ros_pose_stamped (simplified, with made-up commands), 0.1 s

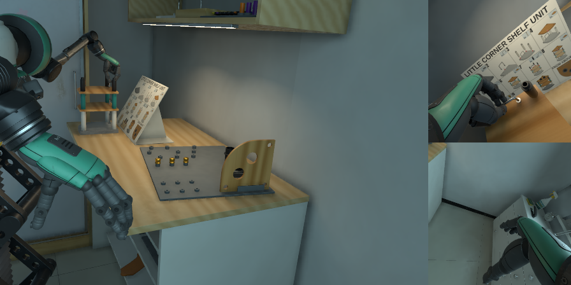R 401 -548 1035, 0 0 -100, 100 0 0, 96, tips 15 -12 123, 21 106 124, 4 106 125, -13 107 122, -28 104 102. L 218 806 1050, -2 -2 -100, -93 -36 3, 2, tips 15 -37 124, 24 -54 126, 6 -53 125, -10 -43 56, -22 -42 51. Base. Camera 520 -1010 1303, 12 95 -29, 99 -10 8
right_pose: {position: {x: 0.4014, y: -0.5481, z: 1.0353}, orientation: {x: -0.707, y: -0.707, z: 0.000, w: 0.000}}
right_gripper: {position: 0.0960}
right_thumb: {thumb_x: 0.0150, thumb_y: -0.0120, thumb_z: 0.1231}
right_index: {index_x: 0.0211, index_y: 0.1056, index_z: 0.1242}
right_middle: {middle_x: 0.0039, middle_y: 0.1063, middle_z: 0.1253}
right_ring: {ring_x: -0.0125, ring_y: 0.1067, ring_z: 0.1216}
right_little: {little_x: -0.0281, little_y: 0.1044, little_z: 0.1022}
left_pose: {position: {x: 0.2179, y: 0.8055, z: 1.0504}, orientation: {x: 0.825, y: -0.565, z: -0.003, w: 0.014}}
left_gripper: {position: 0.0017}
left_thumb: {thumb_x: 0.0153, thumb_y: -0.0367, thumb_z: 0.1239}
left_index: {index_x: 0.0238, index_y: -0.0536, index_z: 0.1256}
left_middle: {middle_x: 0.0059, middle_y: -0.0532, middle_z: 0.1248}
left_ring: {ring_x: -0.0101, ring_y: -0.0432, ring_z: 0.0558}
left_little: {little_x: -0.0222, little_y: -0.0418, little_z: 0.0509}
base: {forward: 0.0000, left: 0.0000, turn_left: 0.000}

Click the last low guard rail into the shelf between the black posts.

right_pose: {position: {x: 0.4012, y: -0.5484, z: 1.0352}, orientation: {x: -0.707, y: -0.707, z: 0.000, w: 0.000}}
left_pose: {position: {x: 0.2180, y: 0.8056, z: 1.0451}, orientation: {x: 0.823, y: -0.568, z: -0.003, w: 0.014}}
left_gripper: {position: 0.0000}
left_thumb: {thumb_x: 0.0163, thumb_y: -0.0459, thumb_z: 0.1211}
left_index: {index_x: 0.0227, index_y: -0.0486, index_z: 0.1233}
left_middle: {middle_x: 0.0054, middle_y: -0.0485, middle_z: 0.1224}
left_ring: {ring_x: -0.0102, ring_y: -0.0434, ring_z: 0.0556}
left_little: {little_x: -0.0218, little_y: -0.0419, little_z: 0.0510}
